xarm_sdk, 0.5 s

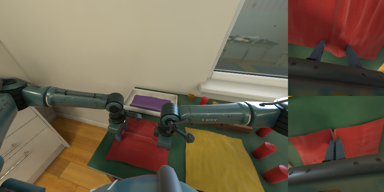R 355 -25 13, 0 0 -100, -100 10 0, 3. L 375 176 13, 0 0 -100, -100 10 0, 54. Base. Camera 113 16 483, 77 15 -62, 19 -98 0
right.set_servo_cartesian([354.7, -25.4, 13.2, 180.0, 0.1, -95.5])
right.set_gripper_position(22)
left.set_servo_cartesian([374.6, 175.6, 13.3, -179.8, 0.2, -95.7])
left.set_gripper_position(416)
base.move(0.0, 0.0, 0.0)

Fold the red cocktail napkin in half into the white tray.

right.set_servo_cartesian([355.9, -26.3, 10.2, 180.0, 0.0, -95.5])
right.set_gripper_position(45)
left.set_servo_cartesian([372.4, 176.2, 9.2, -179.8, 0.2, -95.7])
left.set_gripper_position(367)
base.move(-0.1, -0.2, 0.0)
